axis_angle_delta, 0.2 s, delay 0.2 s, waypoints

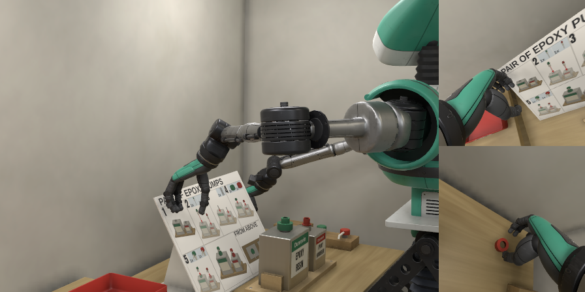R 657 -308 60, 0 -1 -100, 99 -12 0, 46, tips 15 16 124, 24 77 125, 6 77 126, -10 40 66, -21 39 60. L 527 247 246, -1 0 -100, -100 -5 1, 48, tips 15 -16 124, 21 -78 125, 4 -79 125, -12 -79 122, -27 -81 109. Base. Camera -349 1680 674, 48 -86 -16, -87 -49 1

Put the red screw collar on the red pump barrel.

right position: 0.0 -0.1 -0.3; rotation: 0.52 0.40 -0.76 0.7; gripper: 4.6; thumb: 0.0 0.0 0.0; index: 0.0 0.0 0.0; middle: 0.0 -0.1 0.0; ring: 0.0 0.0 0.0; little: 0.0 0.0 0.0
left position: 0.0 0.0 0.0; gripper: 4.7; thumb: 0.0 0.0 0.0; index: 0.0 0.0 0.0; middle: 0.0 0.0 0.0; ring: 0.0 0.1 0.0; little: 0.0 -0.1 0.0
base: 0.0 0.0 0.0
